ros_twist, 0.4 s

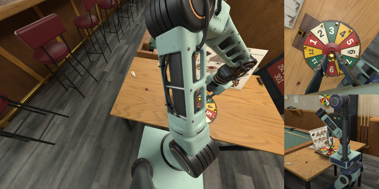R 351 -134 140, 0 0 -100, -69 -72 0, 31. Base. Camera -13 151 660, 50 12 -86, 24 -97 0

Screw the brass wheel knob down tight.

twist: {linear: {x: 0.000, y: 0.000, z: 0.002}, angular: {x: 0.00, y: 0.00, z: -0.36}}
gripper: {position: 0.018}
cmd_vel: {linear: {x: 0.000, y: 0.000}, angular: {z: 0.000}}
